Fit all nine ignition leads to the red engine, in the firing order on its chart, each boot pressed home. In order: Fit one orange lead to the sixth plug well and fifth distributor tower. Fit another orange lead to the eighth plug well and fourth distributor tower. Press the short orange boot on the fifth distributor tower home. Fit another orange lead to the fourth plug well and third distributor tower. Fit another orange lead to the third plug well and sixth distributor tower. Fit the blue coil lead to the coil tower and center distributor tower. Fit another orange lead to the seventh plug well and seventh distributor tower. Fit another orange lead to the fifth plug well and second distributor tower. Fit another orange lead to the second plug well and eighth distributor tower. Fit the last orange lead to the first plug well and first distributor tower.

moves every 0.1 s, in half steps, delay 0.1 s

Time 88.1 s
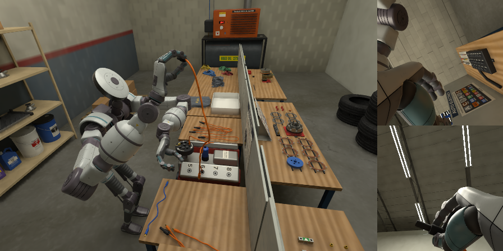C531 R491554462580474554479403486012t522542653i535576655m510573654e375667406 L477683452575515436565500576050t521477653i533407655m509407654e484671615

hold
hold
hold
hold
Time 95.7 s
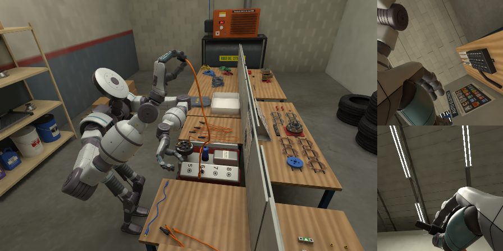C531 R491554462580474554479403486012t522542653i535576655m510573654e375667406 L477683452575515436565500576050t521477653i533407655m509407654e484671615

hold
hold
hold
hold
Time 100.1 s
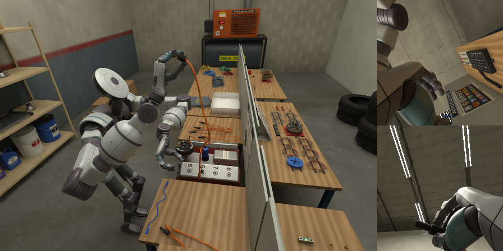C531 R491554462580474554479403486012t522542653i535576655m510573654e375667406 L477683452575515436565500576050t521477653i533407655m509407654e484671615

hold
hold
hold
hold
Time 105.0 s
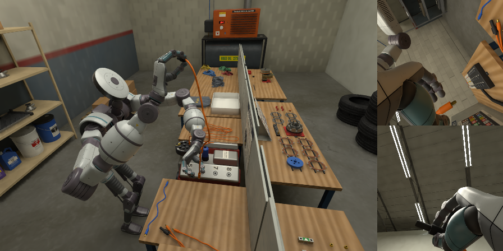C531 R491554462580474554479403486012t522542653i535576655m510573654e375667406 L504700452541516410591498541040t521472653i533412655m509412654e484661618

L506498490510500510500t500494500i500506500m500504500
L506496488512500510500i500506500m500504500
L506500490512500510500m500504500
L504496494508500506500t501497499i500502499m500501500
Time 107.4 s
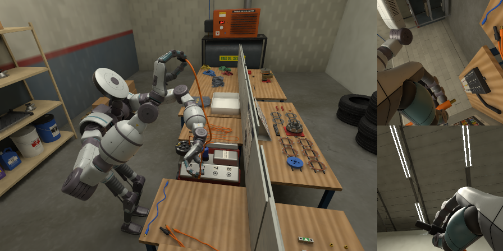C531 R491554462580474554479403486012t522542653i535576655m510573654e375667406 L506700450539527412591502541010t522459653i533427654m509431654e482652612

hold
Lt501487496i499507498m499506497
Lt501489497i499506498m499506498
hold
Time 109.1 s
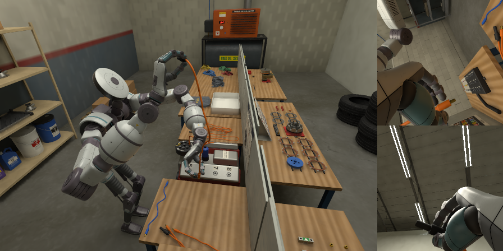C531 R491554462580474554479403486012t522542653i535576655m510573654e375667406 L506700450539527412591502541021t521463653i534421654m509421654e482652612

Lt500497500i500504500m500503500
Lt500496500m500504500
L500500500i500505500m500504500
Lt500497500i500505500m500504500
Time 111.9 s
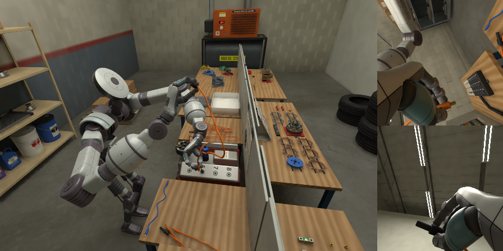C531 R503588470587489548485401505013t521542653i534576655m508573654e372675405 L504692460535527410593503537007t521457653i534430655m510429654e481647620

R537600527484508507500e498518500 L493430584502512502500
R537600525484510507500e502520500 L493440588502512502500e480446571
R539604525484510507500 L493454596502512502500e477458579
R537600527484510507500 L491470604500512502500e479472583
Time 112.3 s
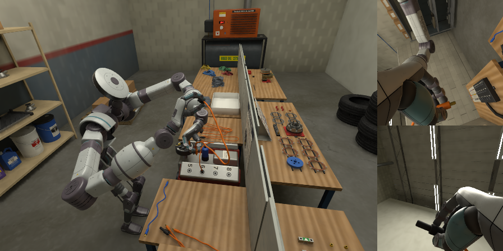C531 R512612476591500541492402519013t521542653i534576655m508573654e372682405 L502678481527529408596504529007t521457653i534430655m510429654e476633640

R537600529484510507500 L492484608500512502500
R537598527484510507500 L492494610502512502500
R537600525484510507500 L492500610502510502500
R537600525484508507500 L492500610502512502500e473496581
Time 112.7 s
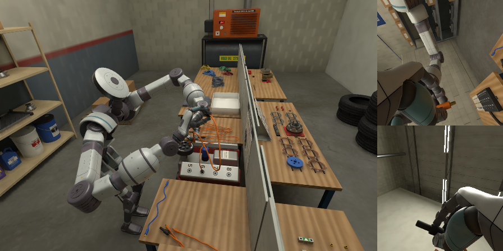C531 R520634482594509534498405530013t521542653i534576655m508573654e375690407 L500676504520529407597504522007t521457653i534430655m510429654e472631659

R537600527484510507500e522552515 L490500610502512502500e469498577
R537600527484510507500e527568521 L490500608502512500500e469498577
R535600527484510507500e529586529 L490502608500512502500e467504575
R533592523486508508500e523568525 L495500600500510502500
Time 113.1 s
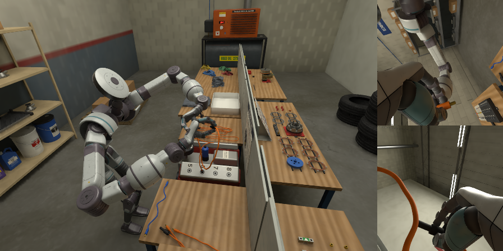C531 R528655487595517525505409541013t521542653i534576655m508573654e380704411 L497675527513530405599505515007t521457653i534430655m510429654e465631675

R529582523488508506500e514514508 L495502588502510502500
R527572519488508504500e510472496 L493500580502510500500
R531582517486510506500 L491500590502510502500
R535594521484510507500 L491500602502510502500e468528567
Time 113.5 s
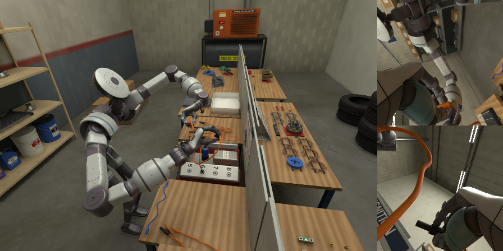C531 R534673491596523518511413549013t521542653i534576655m508573654e383704412 L496675545506530405599506509007t521457653i534430655m510429654e459633688

R537600525484510507500 L492504610502510502500e466542573
R539602529484510507500 L494512610500512502500e468542565
R539602527484510507500 L495534598500512502500e472534551
R537600525484510507500 L495558584502512502500e481532537
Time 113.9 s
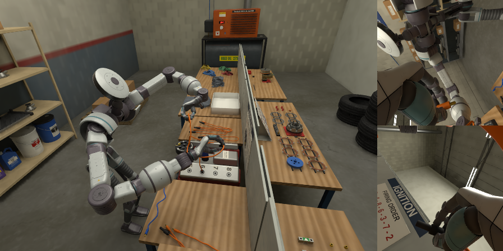C531 R542694497595529508519420557013t521542653i534576655m508573654e390702414 L493678568499531405600507501007t521457653i534430655m510429654e452640701

R537604523484510507500 L496580570502512502500e493538524
R537600525484510507500 L498588562502512502500e497538518
R537604527484510507500 L498594560502512502500
R537600527484510507500 L496594560502512502500e501562518
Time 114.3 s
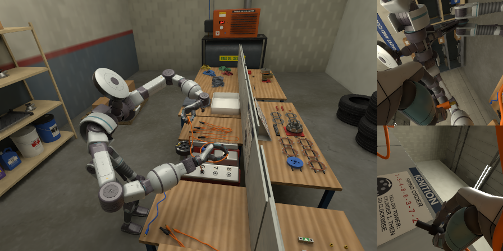C531 R550716501594534497527429565013t521542653i534576655m508573654e399704419 L492696582491532406599508493007t521457653i534430655m510429654e450649706

R537600527486510508500 L496592558502510502500e499560518
R537600527486510508500 L496592558500510502500e500546512
R535602527484510507500 L496592554500510500500e504538504
R533600523486508508500 L498594548502510500500e506536500
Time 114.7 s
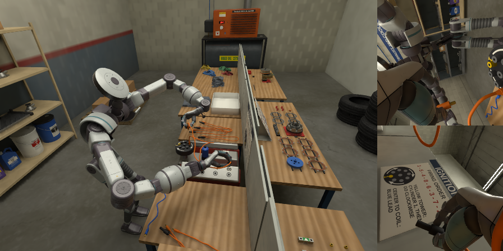C531 R558738507592537487536438570013t521542653i534576655m508573654e410708427 L491716594484532407599510486007t521457653i534430655m510429654e450660709

R523592523490506504500 L499588532e510532494
R513582522 L500580514e512526490
R505570524 L498572502e512534490
R503556524500500502500 L498560500e508546496
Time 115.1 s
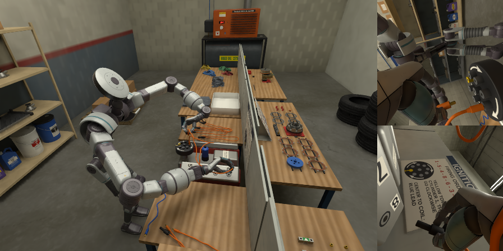C531 R561756511591538482539441571013t521542653i534576655m508573654e415716434 L490733599481532407598510483007t521457653i534430655m510429654e453667708

R503528516 L500534500
R500512508 L500512502500500500500
R500496500 L500496500
hold
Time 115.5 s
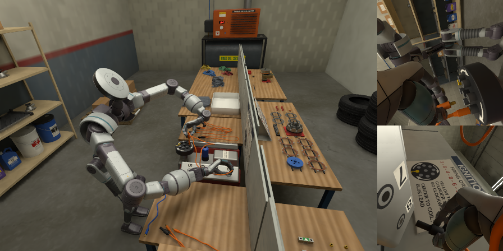C531 R562760514590539482539442571013t521542653i534576655m508573654e417718436 L490738599481532407598510483007t521457653i534430655m510429654e453671708

hold
hold
L502500502
R500500500
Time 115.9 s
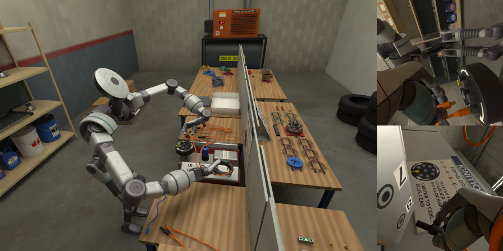C531 R562760514590539482539442571013t521542653i534576655m508573654e417718436 L490738599481532407598510483007t521457653i534430655m510429654e453671708

hold
hold
hold
hold
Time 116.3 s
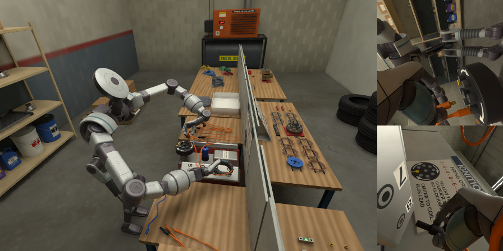C531 R562760514590539482539442571013t521542653i534576655m508573654e417718436 L490738599481532407598510483007t521457653i534430655m510429654e453671708

R498518508496496502500 L502512504492500500500
R495534516494494504500 L502524506486500502500
R497536516494494504500 L502530508484500501500
R502524512 L502526506486500502500
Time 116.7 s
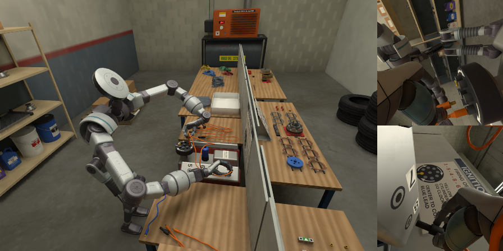C531 R561765516590540483538445574013t521542653i534576655m508573654e417720437 L491741600481525405598509482007t521457653i534430655m510429654e453675707

R502514508 L500522502
R500508506 L498518500496500500500
R504500502 L500512500
R506502502 L500510500
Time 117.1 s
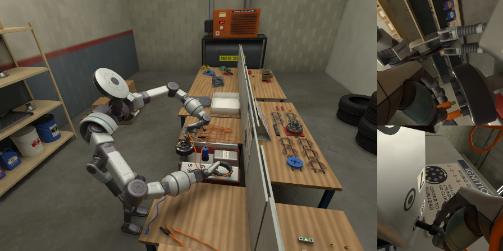C531 R561767517590540484538445575013t521542653i534576655m508573654e418721439 L491745600480521404598509482007t521457653i534430655m510429654e454678707

R510502502 L500510498
R510502500 L498510498
R504504502
R500506504
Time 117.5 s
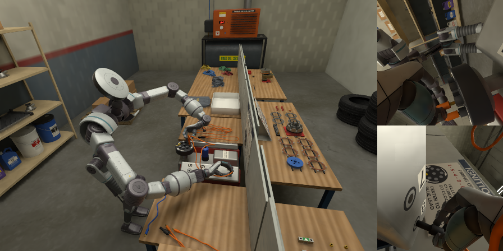C531 R563768518590540484538445575013t521542653i534576655m508573654e419722440 L490746599480521404598509482007t520457653i534430655m510428655e454678706

R500510506
R502508504
R502506504
hold
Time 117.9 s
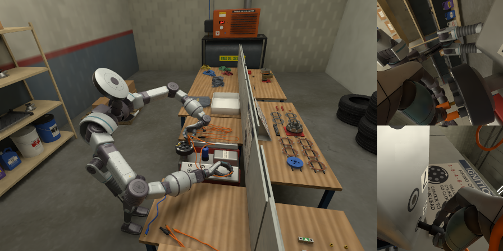C531 R563768518590540483538445575013t521542653i534576655m508573654e419722440 L490746599480521404598509482007t520457653i534430655m510428655e454678706

hold
hold
hold
hold
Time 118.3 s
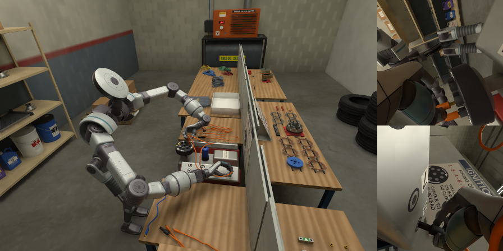C531 R563768518590540483538445575012t521542653i534576655m508573654e419722440 L490746599480521404598509482007t520457653i534430655m510428655e454678706

hold
hold
hold
L502498502
L502490502
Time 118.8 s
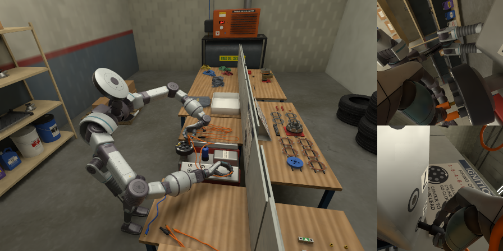C531 R563769518590540483538445575012t521542653i534576655m508573654e419722440 L490746600481522404598509482007t521457653i534430655m510429654e454678707

L502488500
hold
hold
hold
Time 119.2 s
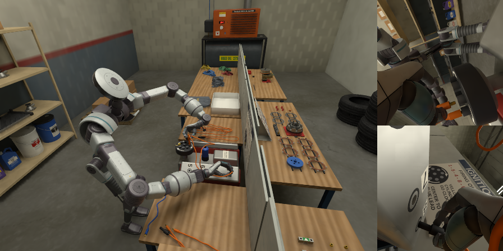C531 R563768518590540483538445575012t521542653i534576655m508573654e419722440 L490744599481522404598509482007t521457653i534430655m510429654e454678707

hold
L500506500498500502500
L500510500498500504500e504502494
L500510500e504500494
L502508500
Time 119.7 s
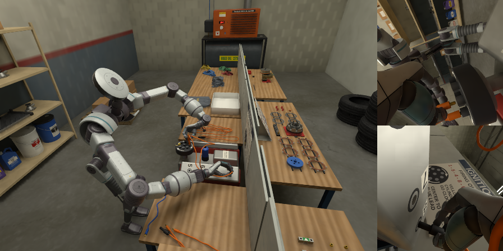C531 R563768518590540484538445575012t521542653i534576655m508573654e419722440 L490745599480521404598510482007t521457653i534430655m510429654e454678706

L500510500
L500510500
R500506502 L500508500
hold
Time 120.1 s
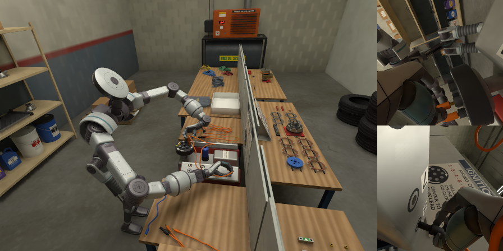C531 R563768518590540484538445575012t521542653i534576655m508573654e419722440 L490747599480520404598510482007t521457653i534430655m510429655e455679706

L500506500500500502500
hold
hold
L502504500
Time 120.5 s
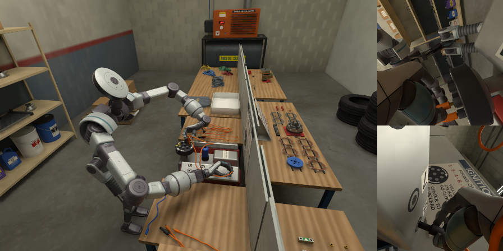C531 R563768518590540484538445575012t521542653i534576655m508573654e419722440 L490747599480520404598511482007t520457653i534430655m510428655e455679706

hold
Rt504530489i497485495m500486494 Lt504471489m498514493
R498504504502498502500t504527490i497486495m500488494 L502506500498500504500t504474490i497514495m498513494
R494504504502498504500t503526491i498487496m500489495 L506508502498500508500t504476492i498513496m498512495
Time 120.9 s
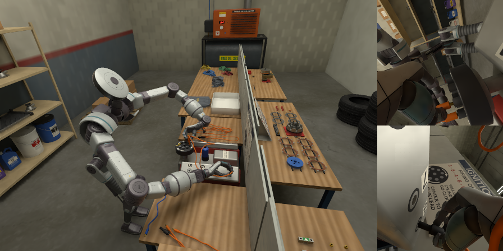C531 R563768518590540484538445575013t521542653i534576655m508573654e419722440 L490747599480520404598511482007t520457653i534430655m510429655e455679705

R492504506502498504500t503524492m500489495 L506508502498500510500t503477492i498512496m498511495
R492504506502498504500t503523492i498488496 L506508502498500510500t503478493m499511495
R492504506502496504500m500490496
R492504504502496506500 Lt503479493
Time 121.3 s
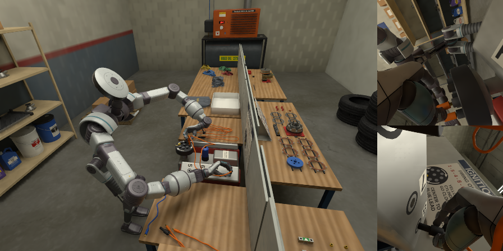C531 R561768519589542485538445574013t521541653i534576655m508573654e418721439 L491748600479517404597518482007t520457653i534429655m509428655e456681704

R492506504t503522493
R496504504502498504500 L502504502
R498506506502496504500i498490497
R500506506502496506500
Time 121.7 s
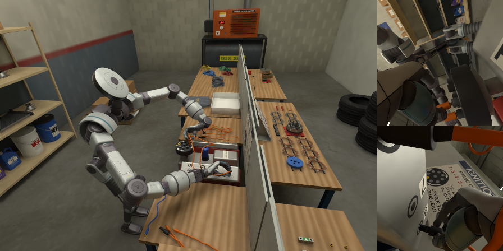C531 R560769520589545487539445574012t521541653i534575655m508573654e418720438 L491748600479517404597518482008t521457653i534430655m509428655e456681704

R500510506502496506500 L502504500i498512496
R502512506502496506500
R502514506
hold
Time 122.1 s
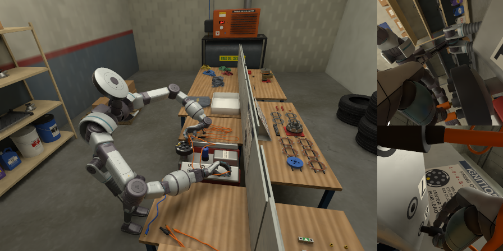C531 R560769520588547489539445574012t521541653i533575655m508573654e418720438 L491748600479517404597518482007t521457653i535430655m509428655e456681704

hold
Lt503475491i497514495m499513494
Lt506460482i495521491m498520490
L504508500t508451474i494527487m497525486
